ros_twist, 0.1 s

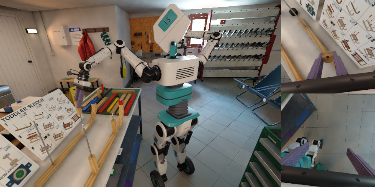R 320 -300 366, 0 0 -100, 0 -100 0, 128. L 136 721 218, -16 40 -90, 92 38 0, 31. Base. Camera -707 680 602, 82 -41 -40, -46 -89 -4

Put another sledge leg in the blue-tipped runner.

right_twist: {linear: {x: 0.000, y: 0.000, z: 0.000}, angular: {x: 0.00, y: 0.00, z: 0.00}}
right_gripper: {position: 0.128}
left_twist: {linear: {x: -0.001, y: 0.000, z: -0.023}, angular: {x: 0.00, y: 0.00, z: 0.00}}
left_gripper: {position: 0.000}
cmd_vel: {linear: {x: 0.000, y: 0.000}, angular: {z: 0.00}}
